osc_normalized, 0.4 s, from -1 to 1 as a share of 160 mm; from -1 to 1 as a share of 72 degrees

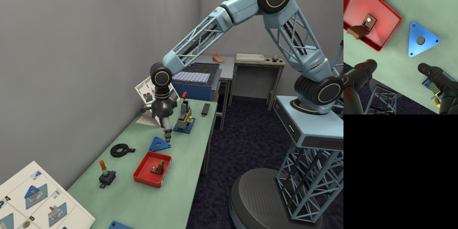R 756 233 1015, 1 -1 -100, 45 -89 1, 82, tips 0 -60 176, 30 124 157, 0 45 175, -30 124 157. Camera 573 858 1511, 19 -82 -53, -98 -20 -4

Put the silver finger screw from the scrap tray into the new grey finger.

[0.126, 0.528, -0.189, 0.006, 0.001, -0.271, 0.32, 0.000, 0.062, -0.031, 0.000, 0.000, 0.000, 0.000, -0.092, -0.072, 0.000, 0.000, 0.000]
